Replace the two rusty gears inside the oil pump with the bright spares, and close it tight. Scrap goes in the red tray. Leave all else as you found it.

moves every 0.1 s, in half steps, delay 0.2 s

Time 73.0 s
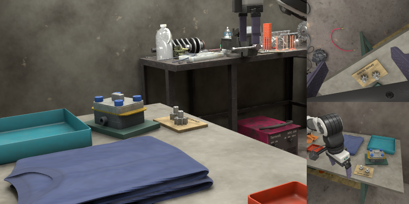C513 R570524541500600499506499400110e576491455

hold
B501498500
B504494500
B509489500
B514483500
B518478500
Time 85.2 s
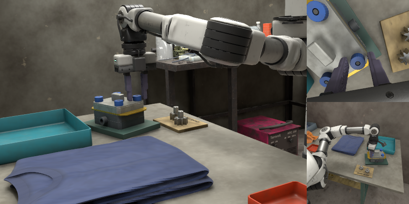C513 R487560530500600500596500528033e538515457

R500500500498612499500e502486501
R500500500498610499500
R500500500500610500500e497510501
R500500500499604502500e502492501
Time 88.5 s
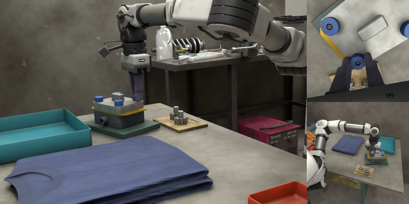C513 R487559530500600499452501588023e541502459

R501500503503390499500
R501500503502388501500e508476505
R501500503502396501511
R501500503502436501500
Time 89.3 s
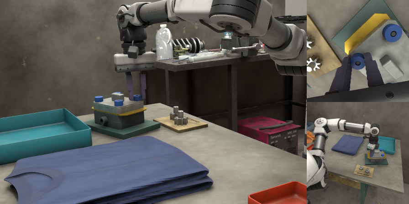C513 R487559530500600499403500475023e543497460

hold
hold
R498500499500546500500
R498500499500592500500
R500500500500610500500
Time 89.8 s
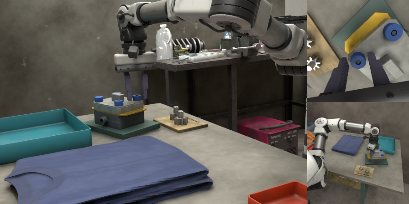C513 R487559531500600500403500475034e543497460

R500500500499610502500
R500500500499610502500
R500500500500610500500e490538494
R500500500500610500500
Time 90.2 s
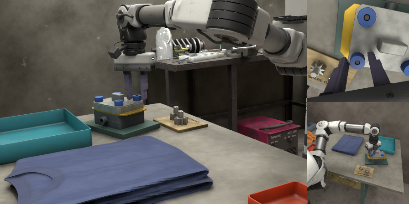C513 R487559530500600500412500547034e541504458

R500500500499612502500
R500500500499612502500
R500500500498610499500
R500500500498610499500
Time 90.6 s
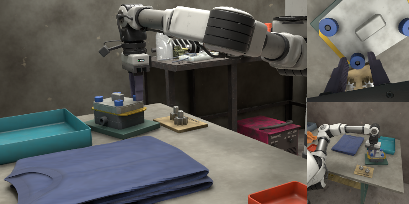C513 R487559530500600500475500597034e539511457

R500500500499612502500e494514501
R500500500499612502500e501500498
R500500500500610500500
R500500500500610500500e497510501
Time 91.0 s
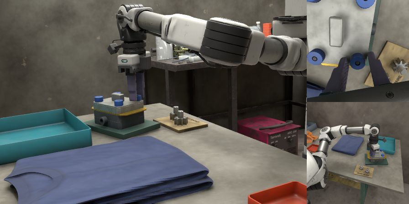C513 R487559531500600500554500584034e537515457

R500500500500610500500e502492501
R501500498499610502500
R500500500499610502500
R500502500498612499500e502490501
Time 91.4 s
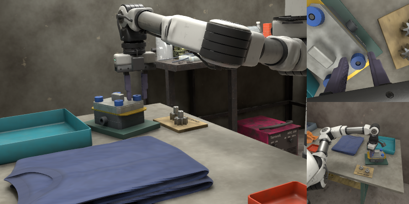C513 R487559531500600500598500518034e538515457

R500502500498612499500
R500498500499610502500
R499500502500602500500e498508499
R500500500500566500500
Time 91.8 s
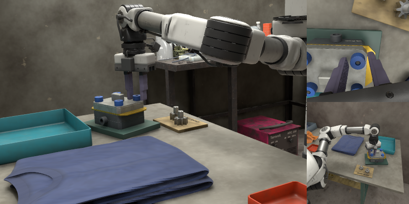C513 R487559530500600500580500440034e538515457

Re502492501
R500500500500504500500
R500502500500500500466
R500500500
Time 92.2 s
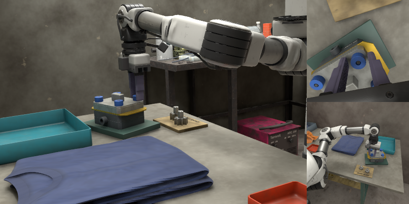C513 R487559531500600500541500409034e538516457

hold
hold
R500500500500492500500
R500498500500454500500
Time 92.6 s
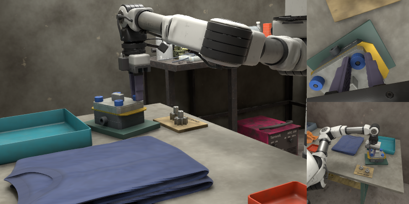C513 R487559530500600500541500409023e538516457

R500498500500412500500
R499498502500394500500
R499498502501390498500
R500498500501390498500
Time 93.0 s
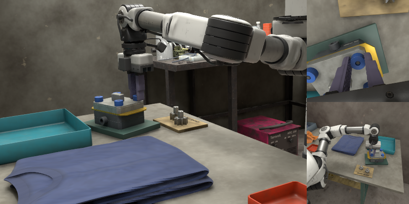C513 R487559530500600500569500427023e538513457

R500498500500390500500
R500498500500388500500
R499498502502388501500
R500498500502390501500e505484503
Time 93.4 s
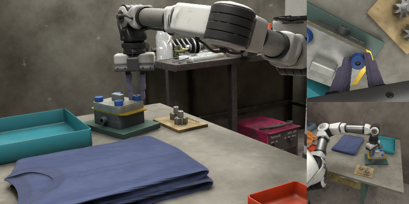C513 R487559530500600500600500500023e540507458

R500498500503390499500e499500502
R500498500503388499500e502496501
R499498502500388500500e498504499
R499498502500390500500
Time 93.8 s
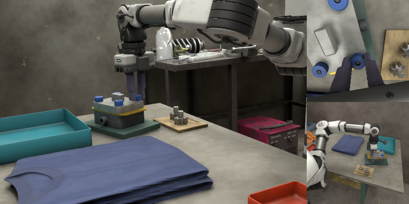C513 R487559530500600500568500574023e541503458

R501498503503390499500e498506499
R502498501502388501500e501504498
R502498501502388501500e502494501
R501500503503390499500e501500498
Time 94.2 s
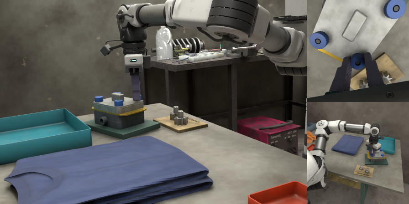C513 R487559530500600500492500600023e541502458

R501500503503390499500e500500500
R501500503503388499500e499508497
R501500503503388499500e501502498
R501500503502390501500
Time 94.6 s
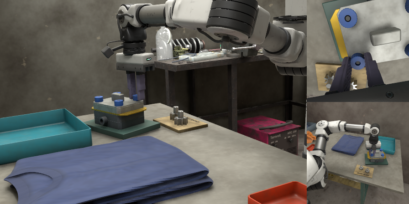C513 R487559530500600499421500562023e541502459

R501500503502398501511
R501500503502434501500
hold
hold
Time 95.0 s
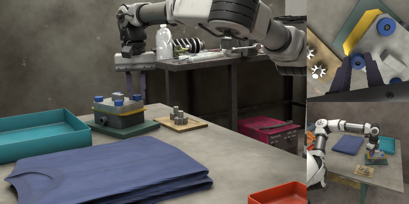C513 R487559530500600499401500486023e542499459

hold
R500500500
hold
hold
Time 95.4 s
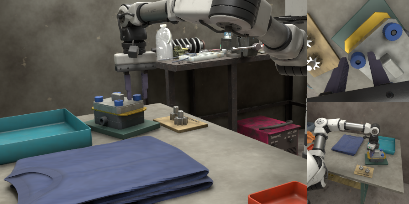C513 R487559531500600500403500475034e543497460

hold
R500500500500546500500e492522495
R500500500500592500500
R498500499500608500500
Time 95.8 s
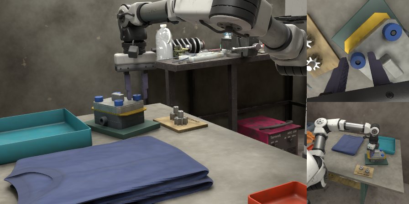C513 R487559530500600500403500476034e543497459

R500500500497610501500
R500500500499610502500e489536495
R500500500500610500500
R500500500500610500500
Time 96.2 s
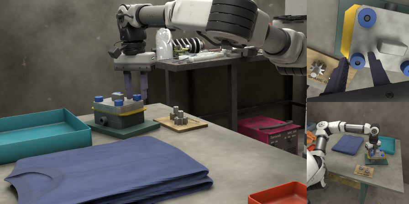C513 R487559530500600500412500547034e541505458

R500500500499612502500
R500500500499612502500
R500500500497610501500e490530501
R500500500497610501500
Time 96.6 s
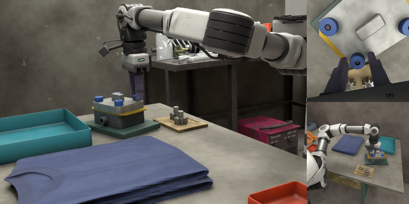C513 R487559530500600500475500597034e539512457

R500500500500612500500e499500502
R500500500500612500500
R501500498500610500500
R500502500500610500500e503492499
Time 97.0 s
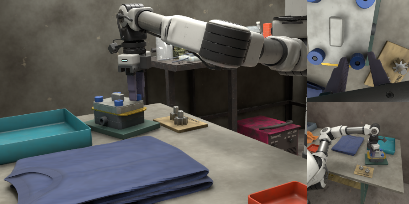C513 R487559531500600500554500584034e537516457

R500502500499610502500
R500498500499610502500
R499500502500612500500e499498502
R500502500498612499500e503482502
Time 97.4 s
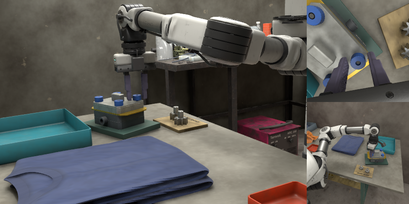C513 R487559530500600500598500518034e538515457

R501500498497610501500
R500498500499610502500e498510499
R499500502500604500500e503492499
R500500500500566500500
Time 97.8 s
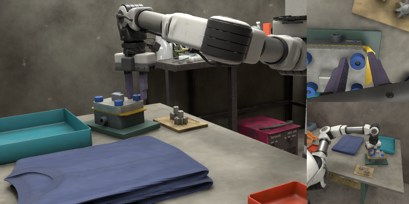C513 R487559530500600500580500440034e538515457

hold
hold
R500500500500500500466
hold
